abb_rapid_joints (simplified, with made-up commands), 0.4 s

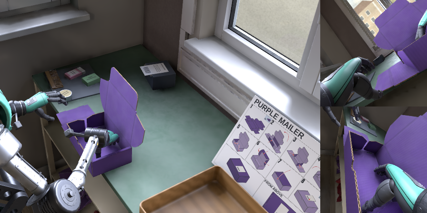R joints 31 32 -58 94 38 -44 2, 453 -30 15, 3 2 -100, 67 74 4, 96, tips 15 -13 122, 21 106 124, 4 106 125, -12 107 122, -28 103 103. L joints -3 61 -55 109 -78 -56 129, 392 244 51, 71 -3 -70, -70 2 -71, 70, tips 15 -4 125, 21 -89 125, 4 -89 125, -12 -90 121, -27 -92 108. Torso joints 290. Base. Camera -32 -1057 1141, 45 64 -62, 83 -55 5
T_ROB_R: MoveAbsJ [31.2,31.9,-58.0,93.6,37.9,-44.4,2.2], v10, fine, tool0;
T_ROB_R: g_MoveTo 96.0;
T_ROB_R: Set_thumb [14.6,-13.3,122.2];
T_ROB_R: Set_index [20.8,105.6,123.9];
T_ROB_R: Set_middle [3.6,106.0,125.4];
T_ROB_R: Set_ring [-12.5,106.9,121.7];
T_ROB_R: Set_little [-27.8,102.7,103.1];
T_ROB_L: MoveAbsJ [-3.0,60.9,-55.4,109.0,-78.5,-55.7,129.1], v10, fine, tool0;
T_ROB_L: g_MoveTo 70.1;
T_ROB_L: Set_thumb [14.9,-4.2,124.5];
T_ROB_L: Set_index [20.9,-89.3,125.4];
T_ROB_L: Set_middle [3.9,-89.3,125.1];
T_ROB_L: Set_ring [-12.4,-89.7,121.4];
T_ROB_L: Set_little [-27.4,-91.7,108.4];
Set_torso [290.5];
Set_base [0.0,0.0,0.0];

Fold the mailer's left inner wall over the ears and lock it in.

T_ROB_R: MoveAbsJ [31.6,31.2,-58.7,91.6,38.7,-45.2,1.4], v30, fine, tool0;
T_ROB_R: g_MoveTo 89.2;
T_ROB_R: Set_thumb [13.2,-7.9,123.4];
T_ROB_R: Set_index [20.7,104.8,124.3];
T_ROB_R: Set_middle [4.3,93.7,128.2];
T_ROB_R: Set_ring [-12.4,106.3,121.6];
T_ROB_R: Set_little [-27.8,104.4,102.7];
T_ROB_L: MoveAbsJ [1.5,54.8,-55.2,98.3,-81.7,-51.3,133.7], v150, fine, tool0;
T_ROB_L: g_MoveTo 70.6;
T_ROB_L: Set_thumb [14.7,-4.2,124.6];
T_ROB_L: Set_index [20.9,-89.7,125.4];
T_ROB_L: Set_middle [3.6,-89.6,125.1];
T_ROB_L: Set_ring [-12.4,-89.6,121.4];
T_ROB_L: Set_little [-27.6,-92.5,108.1];
